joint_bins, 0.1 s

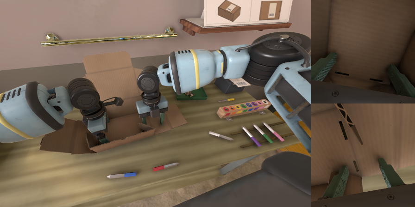R joints 135 24 -110 97 107 -78 66, 487 -96 23, -17 0 -99, 3 -100 0, 62. L joints 118 28 -88 99 84 -89 -17, 514 99 15, 0 0 -100, -100 -4 0, 105. Torso joints 288. Base. Head -17 46. Camera 224 -24 430, 67 -20 -72, -29 -96 0

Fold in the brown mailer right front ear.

127 129 129 129 127 128 129 144 128 128 128 128 128 128 128 244 128 128 128 128 128 128
